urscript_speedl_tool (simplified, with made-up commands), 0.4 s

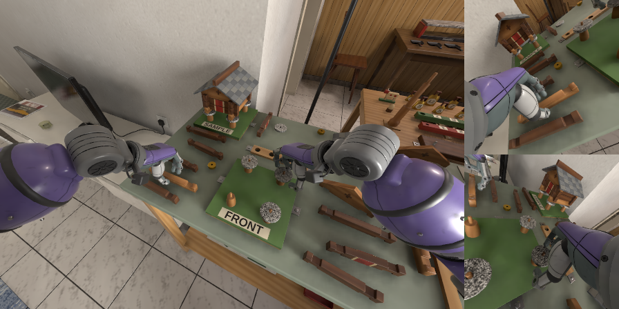R 141 392 274, -10 100 -2, -35 -1 94, 37, tips 15 11 112, 15 82 113, 6 43 74, -10 40 66. L -177 411 291, 0 100 0, -42 0 -91, 27, tips 15 -26 124, 24 -68 126, 6 -68 125, -10 -41 66. Base. Head 0 48. Camera 442, 0 74 67, 100 0 0

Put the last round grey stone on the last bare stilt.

right: speedl(in_tool([0.000, 0.000, 0.000, 0.00, 0.00, 0.00]), a=5)
right: rq_move(158)
right: set_thumb([0.000, 0.000, 0.000])
right: set_index([0.000, 0.000, 0.000])
right: set_middle([0.000, 0.000, 0.000])
right: set_ring([0.000, 0.000, 0.000])
left: speedl(in_tool([0.000, 0.000, 0.025, 0.00, 0.00, 0.00]), a=5)
left: rq_move(227)
left: set_thumb([0.000, -0.014, 0.000])
left: set_index([0.000, 0.020, 0.000])
left: set_middle([0.000, 0.017, 0.000])
left: set_ring([0.000, 0.000, 0.000])
set_base([0.000, 0.000, 0.000])
set_head([0.00, 0.00])
